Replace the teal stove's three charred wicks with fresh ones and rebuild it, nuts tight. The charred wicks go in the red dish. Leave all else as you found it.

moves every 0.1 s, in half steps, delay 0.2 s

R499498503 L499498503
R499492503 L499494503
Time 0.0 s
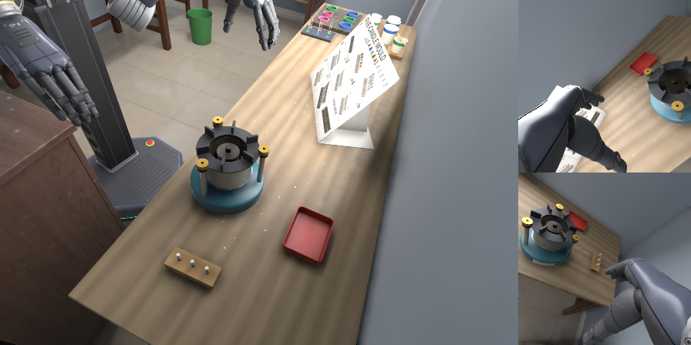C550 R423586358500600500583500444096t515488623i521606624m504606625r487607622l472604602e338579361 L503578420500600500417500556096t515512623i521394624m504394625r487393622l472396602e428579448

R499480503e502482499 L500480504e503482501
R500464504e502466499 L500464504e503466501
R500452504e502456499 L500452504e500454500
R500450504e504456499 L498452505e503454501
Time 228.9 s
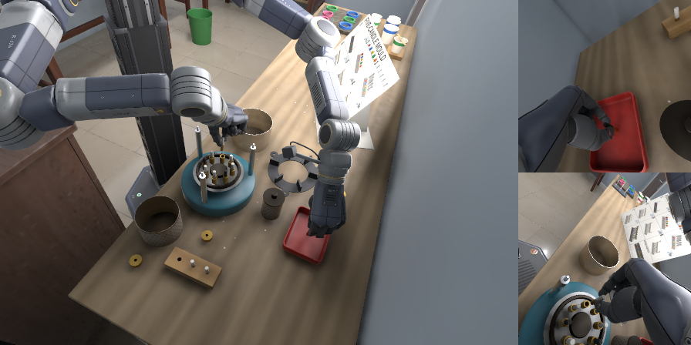C550 R492623377500600500549500587000t515537624i516557626m506544569r490541562l478540555e407581341 L549650333500600500508500600000t515462624i516443626m506456570r490459561l479460555e549584435

R499520503
R499520503
R499520503
R498520501
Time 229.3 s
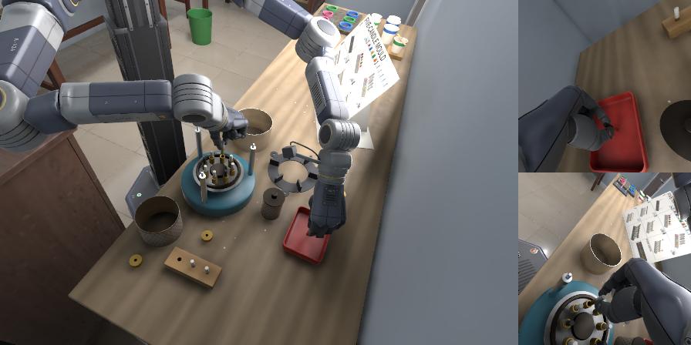C550 R492627378500600500549500587000t515537624i516557626m506544569r490541562l478540555e407584341 L549650333500600500508500600000t515462624i516443626m506456570r490459561l479460555e549584435

R497518499
R497518499
R497516499
R497510499
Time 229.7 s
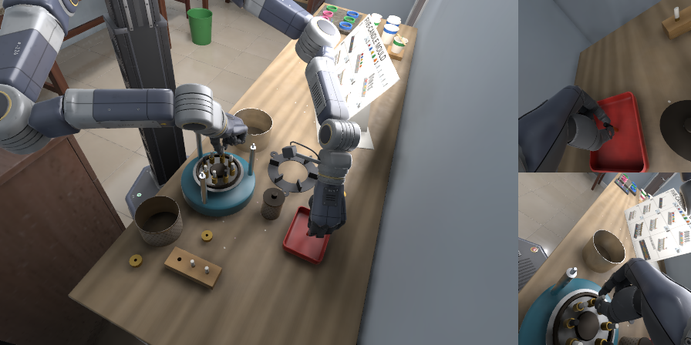C550 R492632377500600500549500587000t515537624i516557626m506544569r490541562l478540555e407586342 L549650333500600500508500600000t515462624i516443626m506456570r490459561l479460555e549584435

hold
hold
Ri500497499 Lt500497500i500503499
Rt500501500i500499500 L499500503500498500500t500499500i500501500
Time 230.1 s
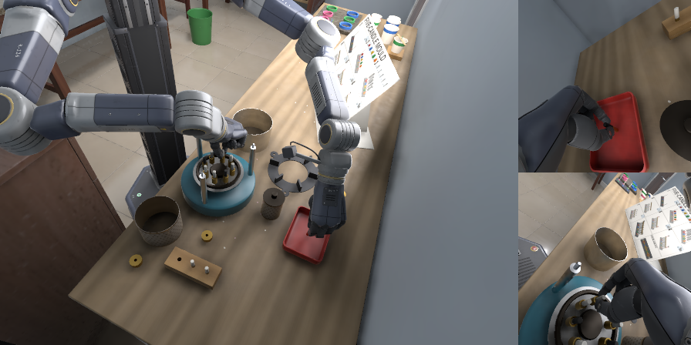C550 R492634377500600500549500587000t515537624i516556626m506544569r490541562l478540555e406587343 L549650333500600500508500600000t515462624i516443626m506456570r490459561l479460555e549584435

Rt500499500i500501500 Lt500501500i500499500
Rt500498500i500502500 L498498501500500500500t500502500i500498500
Rt500497500i500504500 Lt500503500i499496500
R499496503t500496500i499505500 L496494501t500504500i499495500
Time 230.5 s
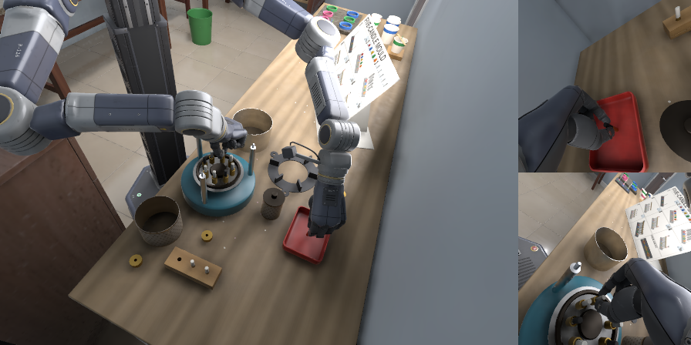C550 R492634377500600500549500587000t515536625i516557626m506544569r490541562l478540555e406587343 L549651333500600500507500600000t515463625i516442626m506456570r490459561l479460555e549584435

R499480503t500496500m500500502r500500502l500500502e502486495 L499480503t500504500m500500502r500500502l500500502
R499462503m500499503e503476492 L499460503l500501502
R497444499500502500500m500499503r500500502l501499502e501472491 L498438505500502500500m500500502r500500502l500501503
R497432493500506500500m500500502r500500502l500500502e498470490 L497422508500506500500m500500502r500500502
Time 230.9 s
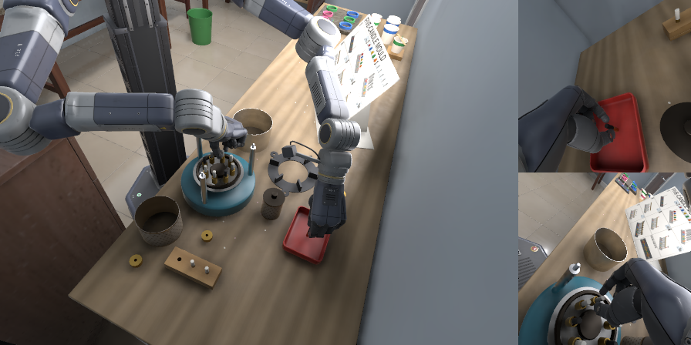C550 R492633377500600500549500587006t515532624i516562626m506544570r490541562l478540556e406586342 L549649333500600500507500600005t515467625i515438626m506456570r490459562l478460556e549583435

R493434471500512500500m500501502l500500502e489470489 L496414517500512500500r500500502
R490444448500516500500e481472490 L492412529500516500500m500500502l501500501
R487458423500520500500r500499501e471476492 L489416547500516500500r500501501
R483470408500524500500 L486424563500518500500
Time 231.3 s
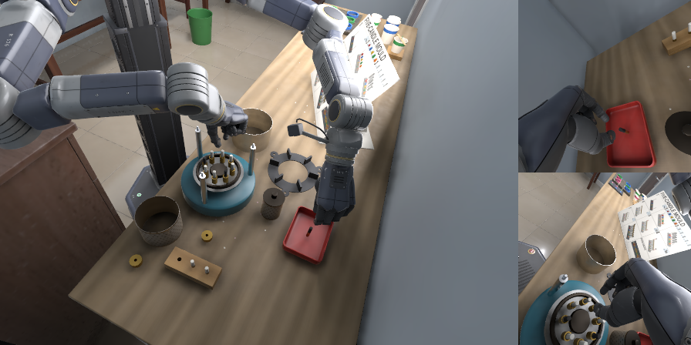C550 R491620374500600500553500585007t515531624i515563626m506543573r490541565l478539559e405580340 L549633334500600500512500599007t515469625i515437626m506456573r490459565l478461559e553576438

R481480402500528500500 L483436578501520502500
R482488400500528500500 L480448587501522502500e521488569
R483496397500530500500 L479460594500524500500e518488573
R481502398498530501500 L479470601502524499500
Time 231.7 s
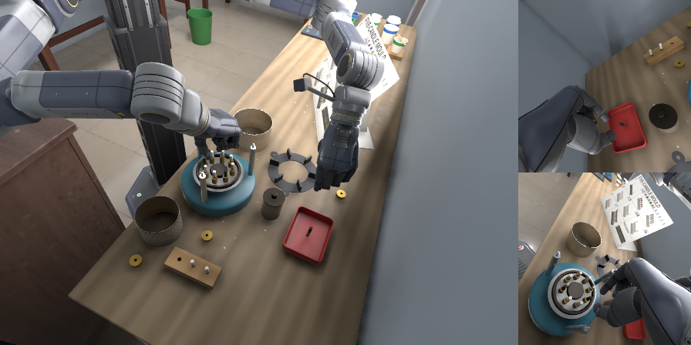C550 R488613355500600500568500574007t515531624i515563626m506544574r490540566l478539559e398576339 L546617347500600500525500597007t515469625i515437626m506456574r490460566l479461559e558570450

R482510400498530501500e487496501 L480480602503524501500
R484520403497528499500e492498501 L477484601501524502500
R483536408497528499500e496506501 L478490603501522502500
R484552416500528500500 L478494603501522502500
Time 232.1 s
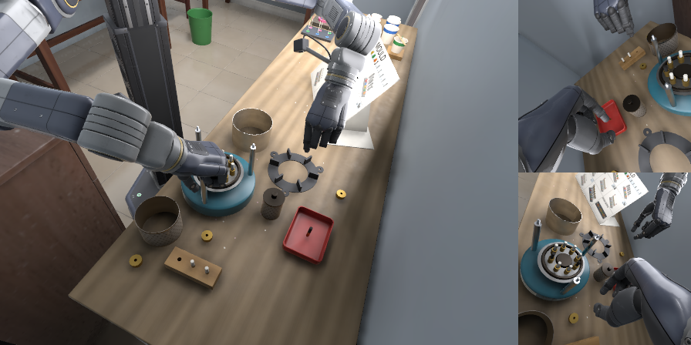C550 R485613332500600500583500556007t515531624i515563626m506544574r490540566l478539559e394575339 L542610368501600500542500591007t515469625i515437626m506456574r490460566l479461559e561569468

R487566434500526500500 L477498601501522502500
R491574454498522501500 L479502599503520501500e481516576
R493572472498518501500 L481506589503516501500e478510571
R497566486497514499500 L482512576501514502500e477512561
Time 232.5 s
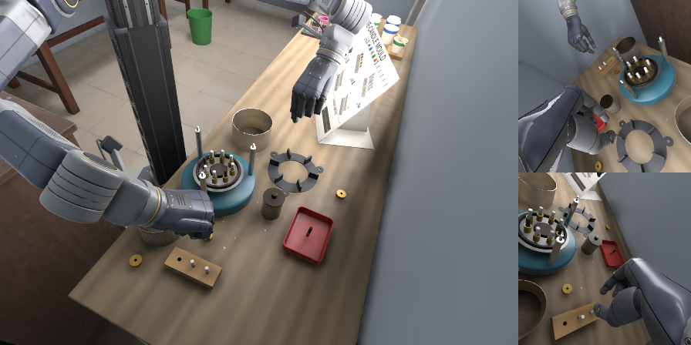C550 R482624313500600501592500538007t515531624i515563626m506544574r490540566l478539559e393579340 L537608390501600499557501582007t515469625i515437626m506456574r490460566l479461559e559573486

R499554496497508499500 L488520556501510502500e478520543
R498540501500504500500 L491524538503508501500
R498522501500502500500 L495516519
L496506506
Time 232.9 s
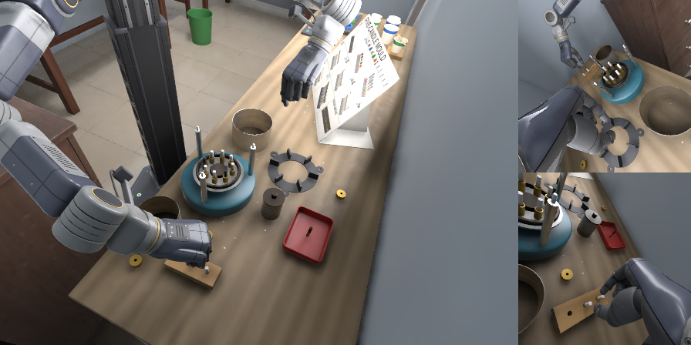C550 R481639309500600500596500528007t515531624i515563626m506544574r490540566l478539559e393585342 L534611407500600499565500576007t515469625i515437626m506456574r490460566l479461559e553576500

L498500501500500500500
hold
hold
hold
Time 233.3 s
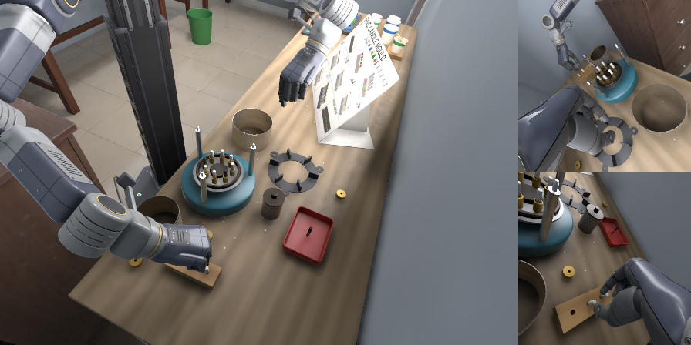C550 R481642309500600500596500527007t515531624i515563626m506544574r490540566l478539559e394587342 L533613409500600500566500575007t515469625i515437626m506456574r490460566l479461559e552578502

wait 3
R498508501
R498520501
R499528503
R497528503
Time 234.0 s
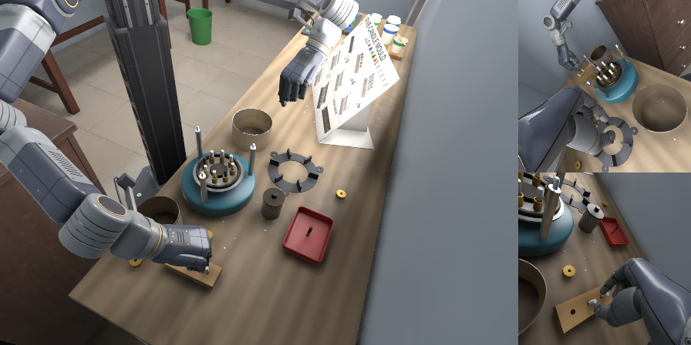C550 R481643309500600500596500527007t515531624i515563626m506544574r490540566l478539559e394587342 L533613409500600500566500575007t515469625i515437626m506456574r490460566l479461559e552578502

R497524503e505504502
R498518501
hold
R499502503
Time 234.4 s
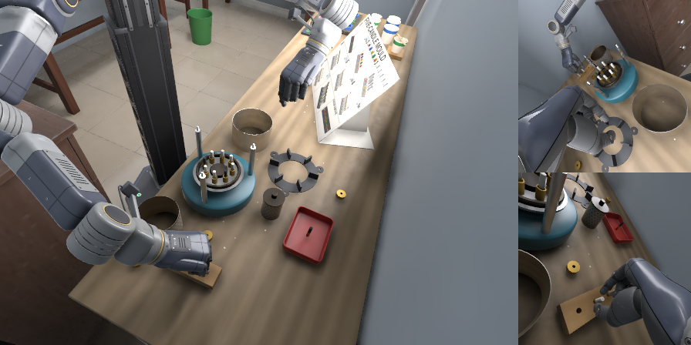C550 R481649309500600500596500527007t515531624i515563626m506544574r490540566l478539559e395589343 L533613409500600500566500575007t515469625i515437626m506456574r490460566l479461559e552578502

hold
hold
Rt500504500i500495500
Rt500505500i501494500
Rt500505500i501493500
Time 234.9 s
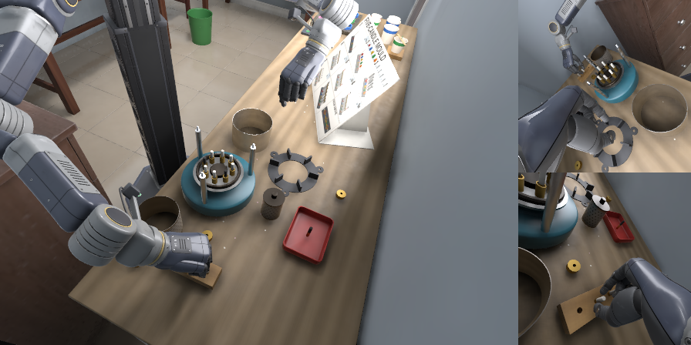C550 R481650309500600500596500527007t515531624i515562626m506544574r490540566l478539559e395590344 L533613409500600500566500575007t515469625i515437626m506456574r490460566l479461559e552578502

Rt500505500i501493500
Rt500505500i501493499
Rt500503499i500495498r500500499
Rt500504498m500500498r500501498l501500498
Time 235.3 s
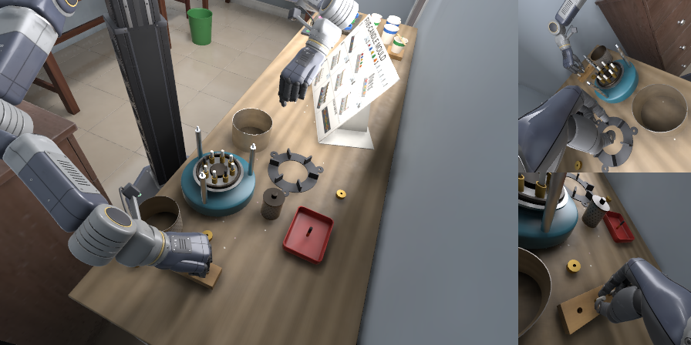C550 R481650309500600500596500527000t515536625i516556627m506544574r490540566l478539559e395590344 L533613409500600500566500575007t515469625i515437626m506456574r490460566l479461559e552578502

R498500501m500500497r500500497
Rm500500497r500500497l500500497
Ri501496499m500500498r500501498
hold
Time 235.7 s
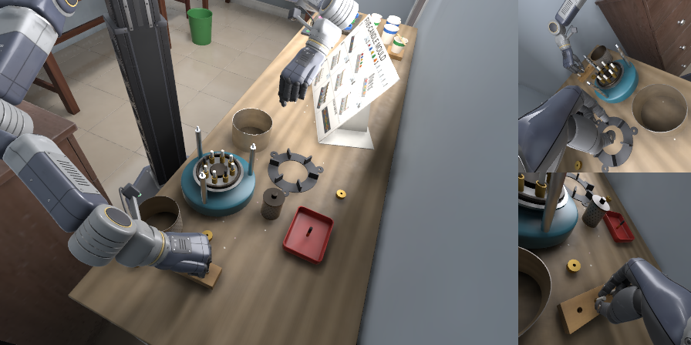C550 R481650309500600500596500527000t515536624i516555626m506544572r490540564l479539558e395590344 L533613409500600500566500575007t515469625i515437626m506456574r490460566l479461559e552578502

L496498500
L484488493500504500500
L471478481500510500500
L453478467500516500500
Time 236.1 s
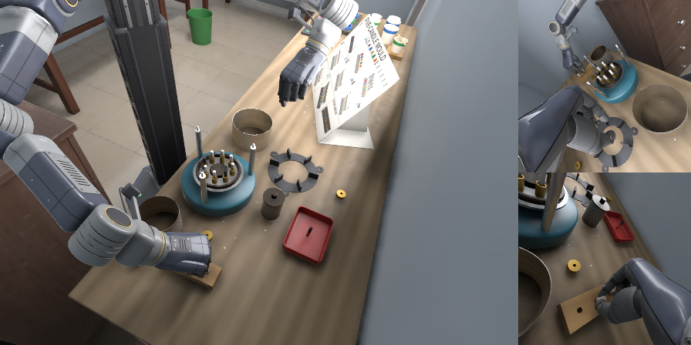C550 R481650309500600500596500527000t515536624i516555626m506544570r490541562l478539556e395590344 L533613409500600500566500575007t515469625i515437626m506456574r490460566l479461559e552578502

L438484456499520498500e529484431
L426490448499524498500e528484414
L422494445500528500500e523488401
Rt501503499m500500499r500500499l501501500 L422496443498530501500e515492395
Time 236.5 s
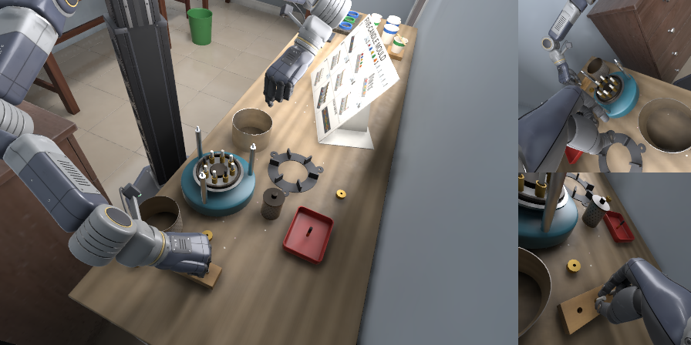C550 R481650309500600500596500527000t515536624i516555626m506544570r490541562l478539556e395590344 L522609401500600500576500565007t515469625i515437626m506456574r490460566l479461559e557575491

L421498445498532501500e506492388
L421500445500532500500e497498387
L422504445500530500500e489496390
L422512445498530501500e477502391
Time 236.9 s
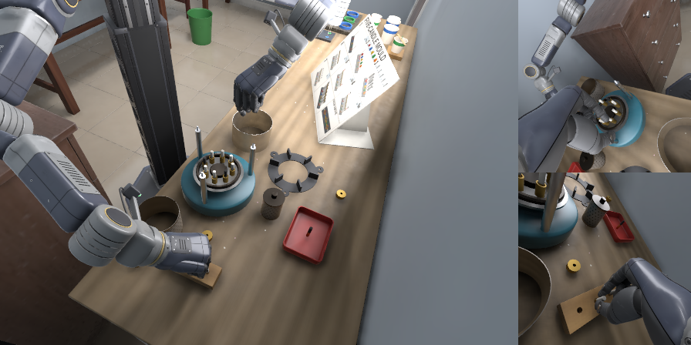C550 R481650309500600500596500527000t515536624i517555626m506544569r490541561l479540556e395590344 L505609388500600500589500546007t515469625i515437626m506456574r490460566l479461559e561573469

L424518448498530501500e468508397
L432528454498528501500e465510411
L442540461498524501500e466516430
L459546473500518500500
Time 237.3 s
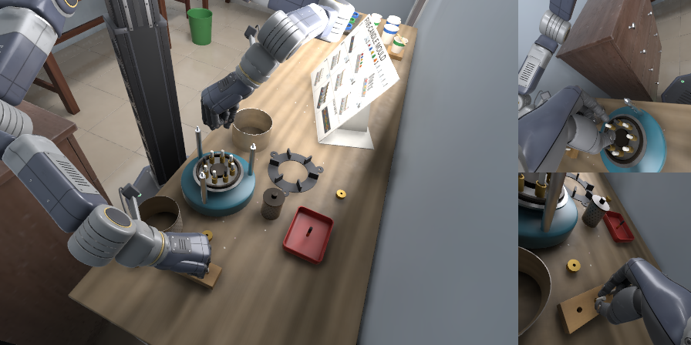C550 R481650309500600500596500527000t515536624i517555626m506544569r490541561l479540556e395590343 L488612375500600500597500524007t515469625i515437626m506456574r490460566l479461559e556573445

L477548485500514500500
L490544495498508501500
L496536500498504501500
Rt502504499 L499520503
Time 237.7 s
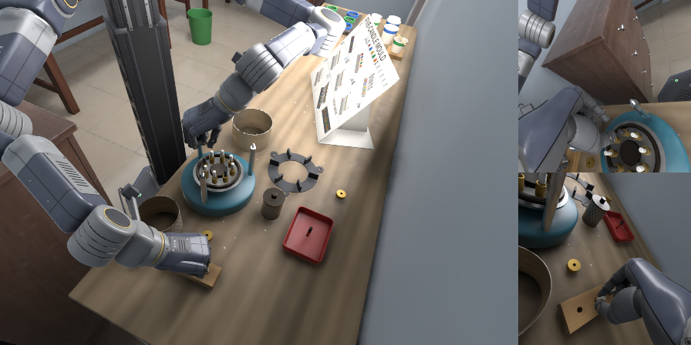C550 R481650309500600500596500527000t515536624i517555626m506544569r490541561l479540556e395590343 L481622370500600501599500511007t515469625i515437626m506456574r490460566l479461559e550577433

hold
hold
L501498502
L501500502
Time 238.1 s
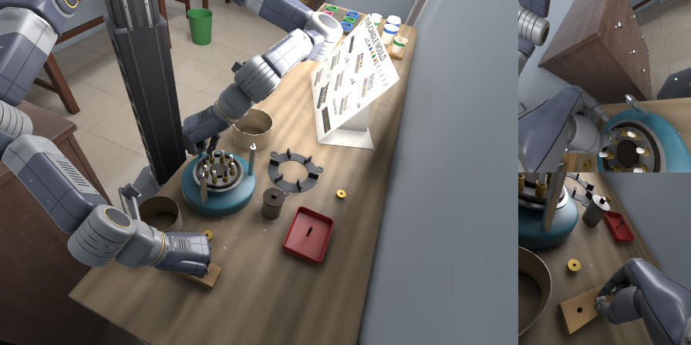C550 R481650309500600500596500527000t516536624i517555626m506544569r490541561l479540556e395590343 L480626370500600500600500510007t515469625i515437626m506456574r490460566l479461559e549580433

L501510504
L501522504e499506503
L501526504
L499526503
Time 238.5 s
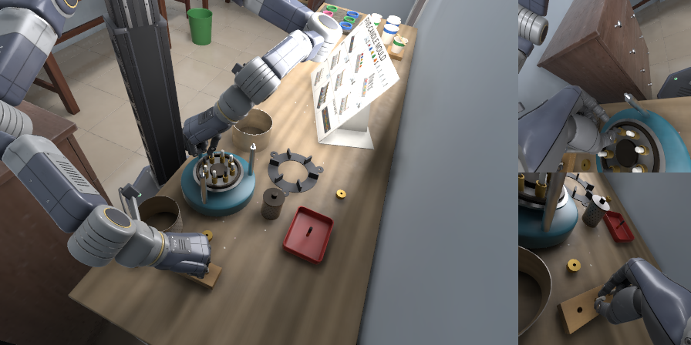C550 R481650309500600500596500527000t516536624i517555626m506544569r490541561l479540556e395590343 L481628370500600500600500510007t515469625i515437626m506456574r490460566l479461559e549580433

L499524503
L499518503
L501510502
hold
